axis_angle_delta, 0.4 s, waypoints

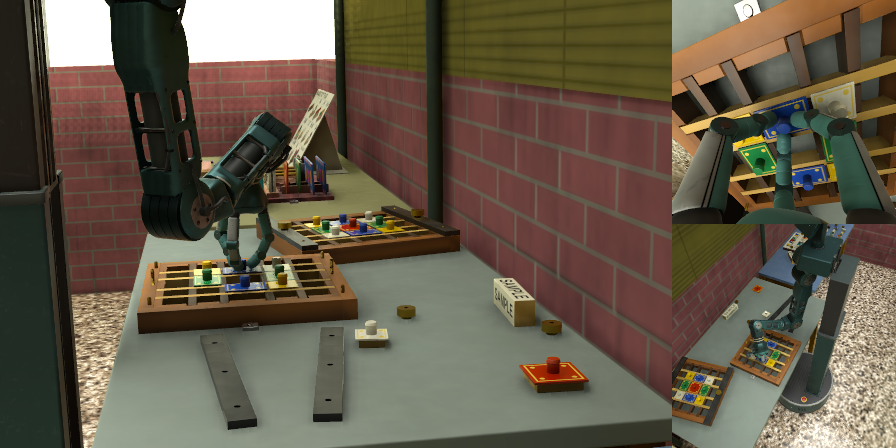R 214 284 53, -3 1 -100, 64 -77 -3, 20, tips 0 -19 151, 16 9 151, -16 9 151. Base. Camera 104 -1409 438, 16 97 -19, 98 -17 -3

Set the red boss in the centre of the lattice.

position: 1.1 -1.6 3.1; rotation: 0.01 -0.02 -1.00 3.3; gripper: 2.5; thumb: 0.0 -0.3 0.1; index: 0.3 0.1 0.1; middle: -0.2 0.1 0.1
base: 0.0 0.0 0.0
